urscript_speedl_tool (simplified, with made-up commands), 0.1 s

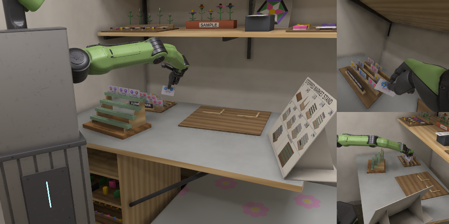R -4 409 1765, -29 92 26, 13 -23 97, 0, tips 21 45 123, 22 58 126, 5 34 78, -9 33 67. Base. Camera 559, -1 30 95, 100 3 0

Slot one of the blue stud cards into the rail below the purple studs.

speedl(in_tool([0.244, -0.035, 0.098, 0.25, 0.44, -0.32]), a=5)
rq_move(255)
set_thumb([0.000, 0.000, 0.000])
set_index([0.000, 0.000, 0.000])
set_middle([0.000, 0.000, 0.000])
set_ring([0.000, 0.000, 0.000])
set_base([0.000, 0.000, 0.00])
